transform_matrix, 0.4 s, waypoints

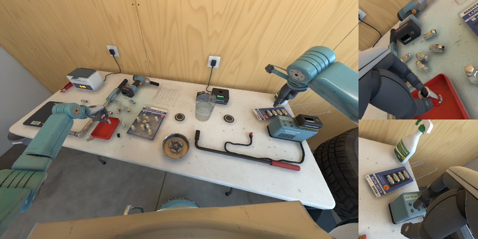R 479 -461 280, 0 0 -100, 41 -91 0, 17, tips 15 24 125, 15 69 126, 6 43 74. L 598 396 86, 3 0 -100, -100 8 -3, 5, tips 15 -33 124, 16 -61 125, 7 -45 63. Base. Head -4 52. Camera 136 -5 636, 61 -4 -79, -7 -100 0
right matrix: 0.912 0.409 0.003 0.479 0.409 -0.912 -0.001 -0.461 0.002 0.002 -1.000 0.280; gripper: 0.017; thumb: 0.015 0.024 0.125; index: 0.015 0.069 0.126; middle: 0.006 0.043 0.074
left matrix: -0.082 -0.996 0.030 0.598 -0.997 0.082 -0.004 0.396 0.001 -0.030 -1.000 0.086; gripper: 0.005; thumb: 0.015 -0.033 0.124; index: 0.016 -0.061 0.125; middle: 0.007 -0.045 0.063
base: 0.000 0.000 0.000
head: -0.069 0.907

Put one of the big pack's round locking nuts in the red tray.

left matrix: -0.082 -0.996 0.030 0.601 -0.997 0.082 -0.004 0.397 0.001 -0.030 -1.000 0.056; gripper: 0.000; thumb: 0.017 -0.045 0.121; index: 0.017 -0.049 0.121
